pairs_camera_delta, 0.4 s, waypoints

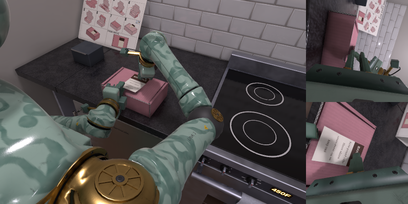R -51 -108 782, -26 34 90, -11 -94 32, 0. L -119 -56 712, 16 -57 81, 9 -81 -58, 16. Base. Camera 548, 3 -73 -68

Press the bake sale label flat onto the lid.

R: position x=-18 y=+22 z=-26 rotation rx=-0.2 ry=+0.1 rz=+0.0 | L: position x=-78 y=-66 z=+23 rotation rx=-5.6 ry=-2.6 rz=+2.3 | base forward=+0 left=+0 turn_left=+0.0
